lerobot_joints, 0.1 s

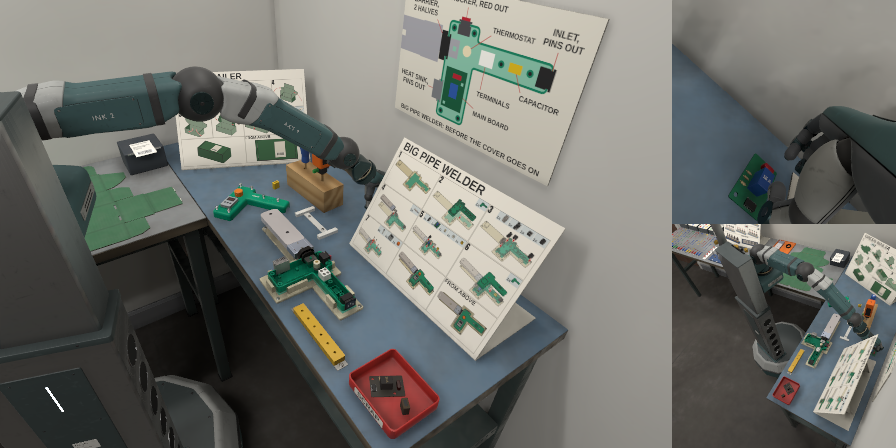R joints 81 81 47 11 -6, 191 -764 838, -5 -9 -99, 24 -97 8, 18, tips 17 24 106, 17 70 108, 6 44 74. Torso joints 720. Base. Camera -712 -375 1520, 76 -22 -61, -26 -96 1
{"j1.pos": 81.1, "j2.pos": 80.7, "j3.pos": 46.6, "j4.pos": 11.0, "j5.pos": -6.1, "grip.pos": 18, "thumb_x.pos": 16.6, "thumb_y.pos": 24.1, "thumb_z.pos": 106.3, "index_x.pos": 16.9, "index_y.pos": 69.6, "index_z.pos": 107.8, "middle_x.pos": 6.4, "middle_y.pos": 43.8, "middle_z.pos": 74.0, "t1.pos": 720.2, "forward.pos": 0.0, "left.pos": 0.0, "turn_left.pos": 0.0}

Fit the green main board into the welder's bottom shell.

{"j1.pos": 81.1, "j2.pos": 83.2, "j3.pos": 44.5, "j4.pos": 10.5, "j5.pos": -6.1, "grip.pos": 20, "thumb_x.pos": 16.7, "thumb_y.pos": 23.4, "thumb_z.pos": 106.1, "index_x.pos": 16.8, "index_y.pos": 70.1, "index_z.pos": 108.0, "middle_x.pos": 6.4, "middle_y.pos": 43.9, "middle_z.pos": 74.0, "t1.pos": 720.3, "forward.pos": -0.1, "left.pos": 0.0, "turn_left.pos": 0.0}
